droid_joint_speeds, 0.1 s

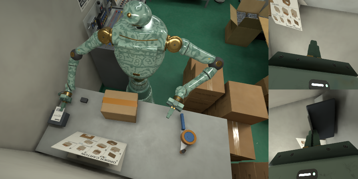R joints 28 60 -66 57 57 42 -90, 534 -552 86, 99 2 -15, -15 0 -99, 4. L joints 39 78 -75 123 -49 -37 135, 473 284 239, 92 -37 -15, 37 93 0, 0. Torso joints 447. Base. Camera 803 133 1148, -47 -11 -87, -20 98 -2

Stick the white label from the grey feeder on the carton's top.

[-0.55, 0.55, 0.24, 0.85, 0.53, 0.16, -0.56, 1.00, 0.01, -0.02, 0.00, -0.05, -0.02, 0.03, 0.02, 1.00, 0.001, 0.000, 0.001, -0.01]
